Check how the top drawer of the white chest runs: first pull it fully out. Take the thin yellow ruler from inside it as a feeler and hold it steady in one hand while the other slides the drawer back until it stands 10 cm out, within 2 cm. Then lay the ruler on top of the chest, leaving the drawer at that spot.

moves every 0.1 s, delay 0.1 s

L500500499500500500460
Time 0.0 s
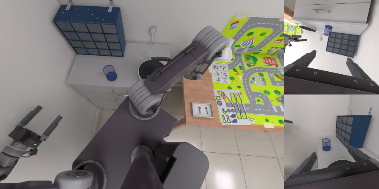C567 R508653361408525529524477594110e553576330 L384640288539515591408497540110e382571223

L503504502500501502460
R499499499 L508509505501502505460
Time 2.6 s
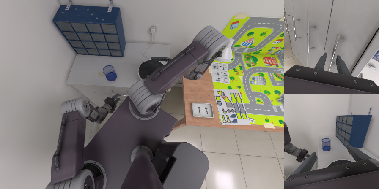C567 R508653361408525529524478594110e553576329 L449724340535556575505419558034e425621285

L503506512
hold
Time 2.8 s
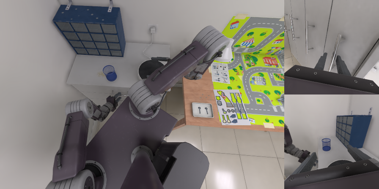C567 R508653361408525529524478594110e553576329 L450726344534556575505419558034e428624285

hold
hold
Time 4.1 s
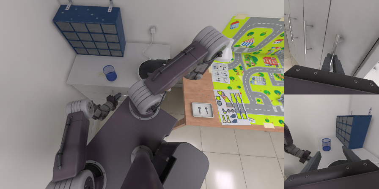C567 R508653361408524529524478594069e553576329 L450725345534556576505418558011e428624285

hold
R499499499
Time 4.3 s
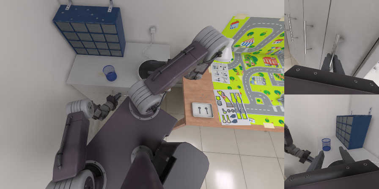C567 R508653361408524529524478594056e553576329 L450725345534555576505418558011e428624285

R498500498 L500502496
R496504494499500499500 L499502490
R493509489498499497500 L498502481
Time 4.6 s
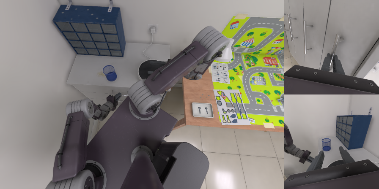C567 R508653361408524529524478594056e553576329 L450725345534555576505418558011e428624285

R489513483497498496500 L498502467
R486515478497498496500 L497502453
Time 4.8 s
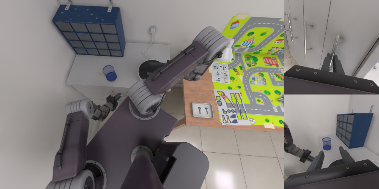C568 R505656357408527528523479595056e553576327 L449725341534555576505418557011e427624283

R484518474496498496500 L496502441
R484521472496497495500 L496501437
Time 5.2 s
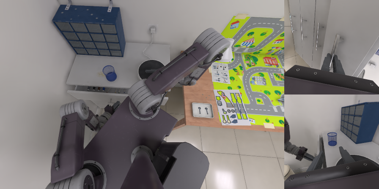C567 R499665348409534523519484597056e555578327 L448725320534555577505418557011e418627280

R484523474495497494500 L496501439
R484523474495497494500 L495501438
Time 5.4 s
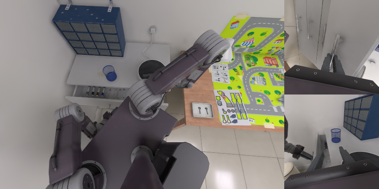C567 R496669344410538521517486598056e555579327 L447725311534555577505418557011e414628278

R484523473495497494500 L495501439
R484523473495497494500 L496501443
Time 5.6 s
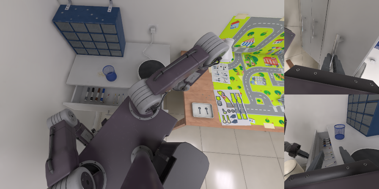C567 R493674339411542518515489598056e556582327 L446725298534555576505418557011e404632270

R485523474495497494500 L496501450
R486522476495497494500 L497500456
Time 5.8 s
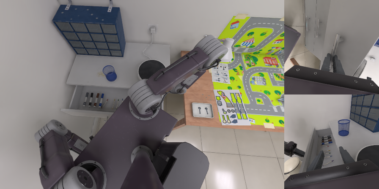C567 R490679334412546515512492599056e557585328 L446725287535555576505418557011e393636257

R488519480495498495500 L497500462
R490516483496498496500 L498500467
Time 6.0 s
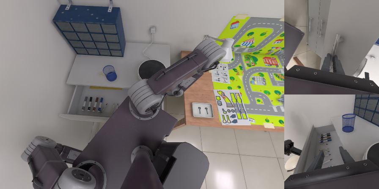C567 R487685329414550511510495599056e559589328 L445725278535555576505418557011e384638240

R493512486497498497500 L498500472499499500500
R495509489498499497500 L498500476
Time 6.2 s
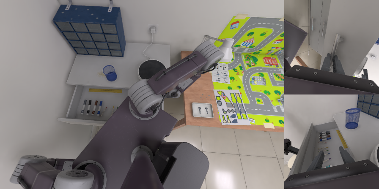C567 R485689325416553508508498600056e559593329 L445725270535555576505418557011e380639216

L499500481
L499500485
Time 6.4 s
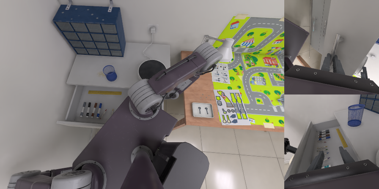C567 R484690323416554507508499600056e559594329 L445725267535555576505418557011e380639211

R500499499
L500500495
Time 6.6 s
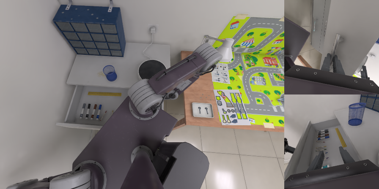C567 R484691323417555507508500600056e560594330 L444725264535555576505418557011e381639204

hold
hold
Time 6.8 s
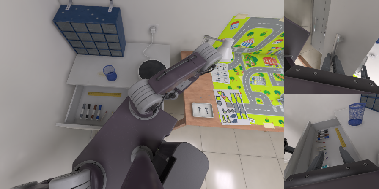C567 R484691323417555507508500600056e560594330 L444725264535555576504418557011e382638203

L500500496
hold
L500500493
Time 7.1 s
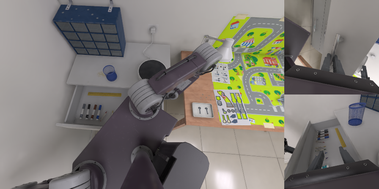C567 R484691323417555507508500600056e560594330 L444725264535555576504418557011e382639203

L500500491499500500500
L500500490
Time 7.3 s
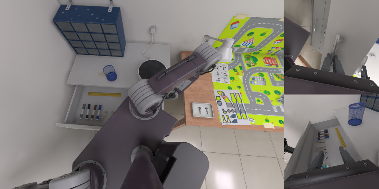C567 R484691323417555507508500600056e560594329 L444725263535555576504418557011e382638201

L500500490
L500500489
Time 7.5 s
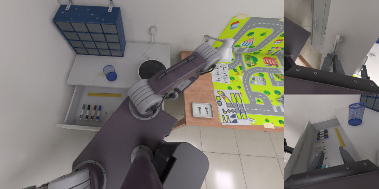C567 R484691323417555507508500600056e560594329 L444725262535555576504418557011e383638198

L500500489
L500500490
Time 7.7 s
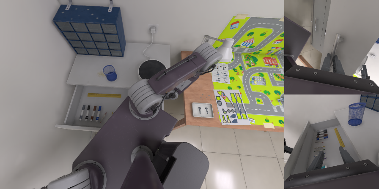C567 R484691323417555507508500600056e560594330 L444725261535555576504418557011e384638195

L500500490
L500500490
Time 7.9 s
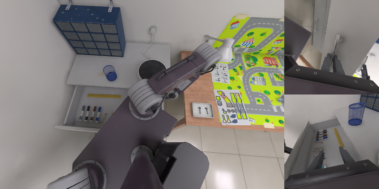C567 R484691323417555507508500600056e560594330 L444725260535555576504418557011e384638193

L500500488
L500500498500500500500
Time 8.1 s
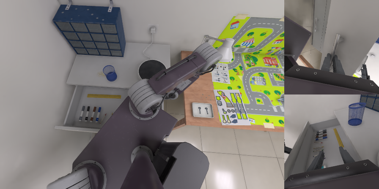C567 R484691323417555507508500600056e560594329 L444725258534554576504418557011e386638189

hold
L500500499
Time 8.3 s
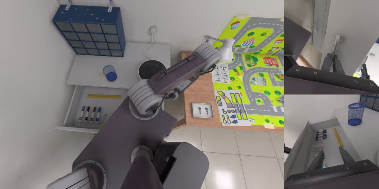C567 R484691323417555507508500600056e560594329 L444725259534554577504418557011e385638190

hold
L500500498
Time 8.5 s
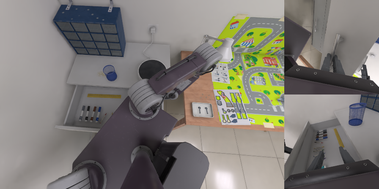C567 R484691324417555507508499600056e560594330 L444725260534554577504418556011e384638194

hold
R496500497500500500540 L500500498499500500500
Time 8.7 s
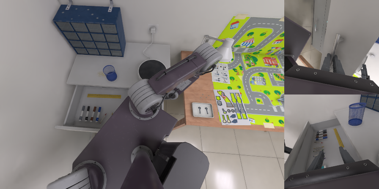C567 R484691323417555507508500600056e559594330 L444725260534554577504418556011e385638192

R487503494499500501540
R477506493498500502540
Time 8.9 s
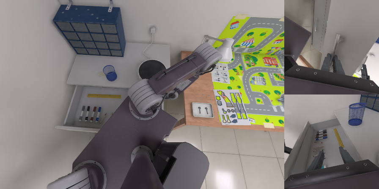C567 R483691323417555507508500600056e559594330 L444725260534554577504418557011e385638193

R468510493497500503534
R461515494497501504500
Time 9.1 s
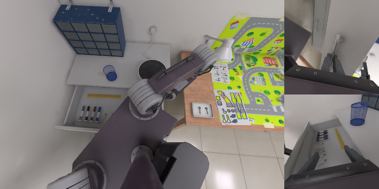C567 R478692322416554506508501600096e559598333 L444725260534555577505418557011e385638192

R456520496497502504500
R454523498497502503500
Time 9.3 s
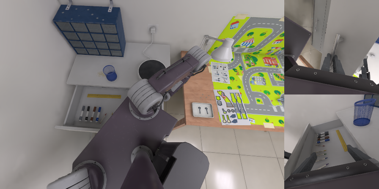C567 R468697321414550505509505600110e551612342 L444725260534555577505418557011e385638192

R454524499498502502500
R457524500499503501500
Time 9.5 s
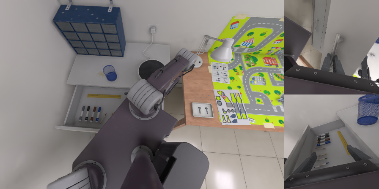C567 R460700320413549505509507599110e545617347 L444725260534555577505418557011e385638192

R462524501500504501500
R467523502 L500500498499501499500
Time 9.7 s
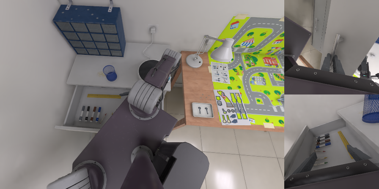C567 R451706320412548505510509599110e530626355 L444725260534555577505418557011e385638192

R470522504502503500500
R472523510503503500500
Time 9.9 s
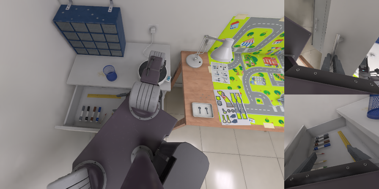C567 R444711321412547506512509599110e512632359 L444725260534555576505418557011e385638192

R472526518504503499500
R475526523505502498500
